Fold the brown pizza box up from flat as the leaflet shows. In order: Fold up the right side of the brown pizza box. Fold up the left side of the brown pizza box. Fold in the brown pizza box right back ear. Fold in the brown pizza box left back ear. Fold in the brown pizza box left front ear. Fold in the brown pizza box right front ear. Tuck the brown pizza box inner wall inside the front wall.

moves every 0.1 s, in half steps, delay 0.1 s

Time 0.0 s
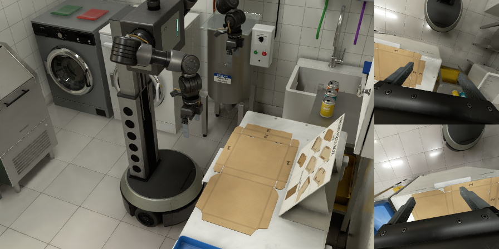C538 R498762584500600500538500593110e441668580 L550745690500600500538500593110e535640746

hold
B500500497
B500500491
B500500481
B500500470
R496500498 B500500461
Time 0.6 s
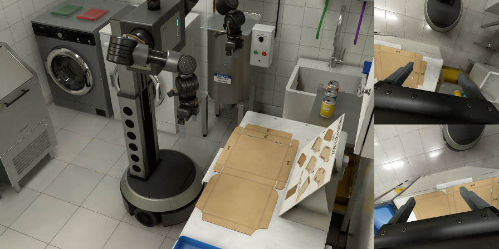C538 R493762582500600500541500591110e437668580 L548745687500600500541500591110e535640744

R495500497 B500500452
L496500498 B500500445
L498500499 B500500436
B500500430
R497500501 L498498499 B500500425
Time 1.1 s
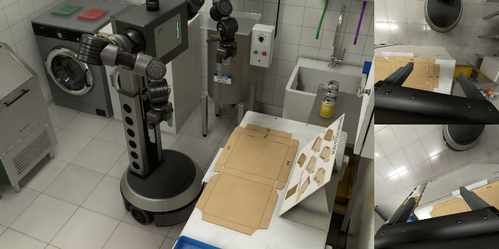C538 R467762576500600500555500583110e410669584 L539745670500600500555500583110e536640728

B500500420
B500500417
B500500415
B500500414
R499498502 B500500414
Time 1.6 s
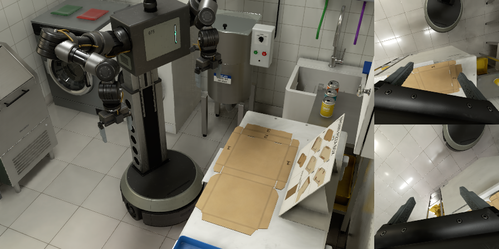C538 R417762576500600500578500562110e370669599 L515745643500600500578500562110e531640702

B500500414
B500500417
B500500421
B500500425
B500500432
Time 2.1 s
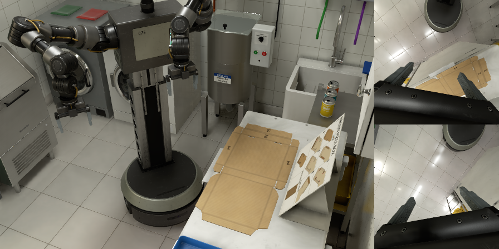C538 R376762589500600500592500539110e333669627 L488745627500600500592500539110e518640677

R504498500 B500500438
B500500446
B500500454
R503500499 B500500463
L504500500 B500500472
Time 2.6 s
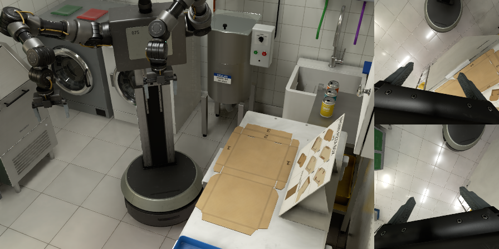C538 R346762607500600500599500517110e314669652 L464744620500600500598500517110e504640663

B500500482
R505498498
B505500499
B515500501
B527500501
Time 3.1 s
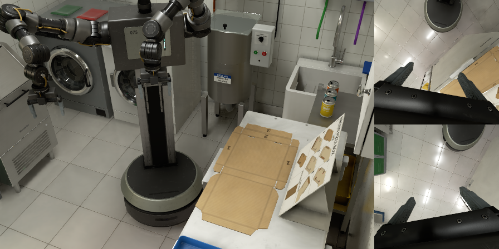C538 R341761611500600500599500513110e310668659 L459744618500600500599500513110e501640659

L502504492 B538500501
R498506490 B548500501
B557500502
B564500502
B567500502
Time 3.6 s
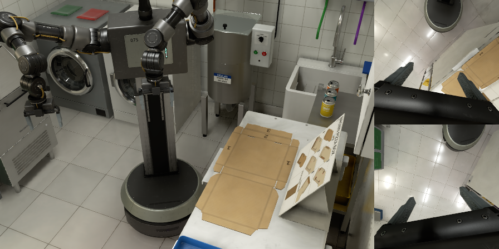C538 R344762587500600500599500513110e313669638 L463744595500600500599500513110e504640639

B570500502
B570500502
B569500502
B564500502
B560500502
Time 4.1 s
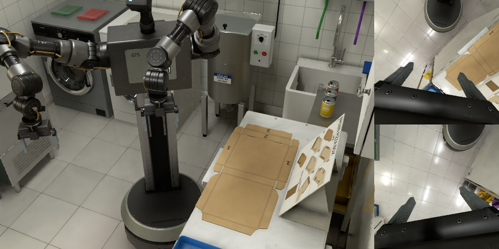C538 R350762551500600500599500514110e318669603 L469745560500600500599500514110e509640604

B551500502
B542500501
B530500501
B519500500
B508500501
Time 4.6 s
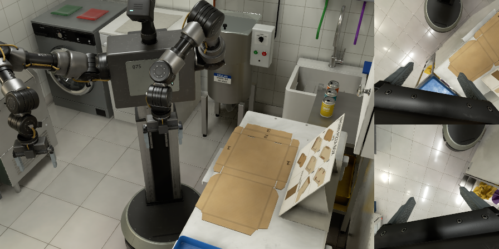C538 R354762528500600501599500514110e322668577 L472745537500600500599500514110e513640580

B501500505
B499500514
B500500524
R505500496 B500500534
B500500543
